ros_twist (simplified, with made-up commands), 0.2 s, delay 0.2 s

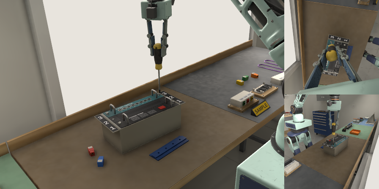R 636 -130 295, 0 0 -100, -93 -38 0, 31. Base. Camera -154 602 639, 70 -57 -44, -65 -76 -6

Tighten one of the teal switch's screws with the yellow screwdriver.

twist: {linear: {x: -0.006, y: 0.000, z: -0.008}, angular: {x: 0.00, y: -0.01, z: -1.50}}
gripper: {position: 0.000}
cmd_vel: {linear: {x: 0.000, y: 0.000}, angular: {z: 0.00}}
